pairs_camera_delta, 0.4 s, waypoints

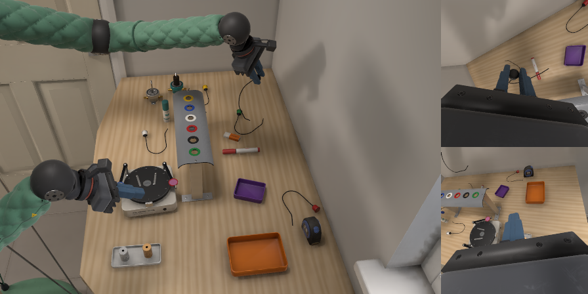R -200 112 1009, 74 20 64, 39 66 -65, 0. L 118 -218 1292, 39 50 78, -45 84 -31, 20. Base. Camera 1078, 1 -71 -71

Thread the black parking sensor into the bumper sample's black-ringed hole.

R: position x=+0 y=+0 z=+0 | L: position x=-35 y=-28 z=-49 rotation rx=-6.1 ry=-0.8 rz=-16.4 grip=-20 | base forward=+0 left=+0 turn_left=+0.0
